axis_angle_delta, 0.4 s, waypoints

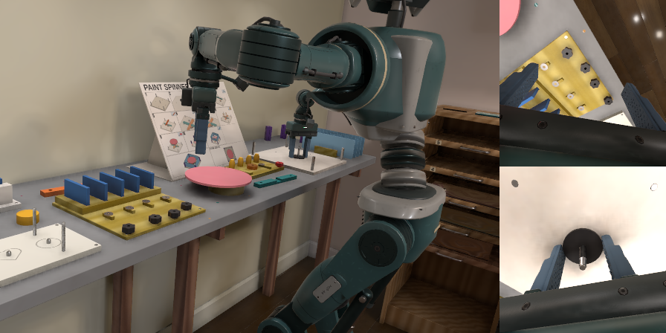R 415 -352 24, -1 -1 -100, 51 86 -1, 49. L 285 377 179, 0 0 -100, -68 73 0, 110. Base. Camera -336 1119 389, 53 -81 -25, -82 -57 10

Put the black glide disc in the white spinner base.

right position: 0.0 0.0 0.0; rotation: -0.45 0.89 -0.01 0.5; gripper: 6.4
left position: 0.0 0.0 0.0
base: 0.0 0.0 0.0
